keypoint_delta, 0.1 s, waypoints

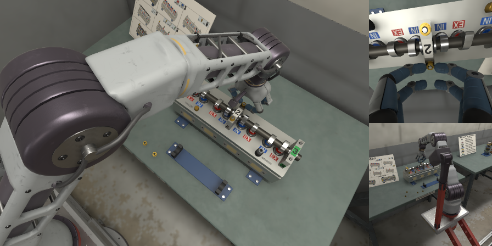R 195 578 349, 14 98 14, -70 0 71, 13, tips 19 -15 131, 18 15 131, -18 15 130, -18 -15 131. Base. Camera 1639, -1 91 42, 100 1 0

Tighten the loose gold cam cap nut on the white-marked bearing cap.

R503503499484500526479500499t500498500i500494500m500494500r500506500 B500500500
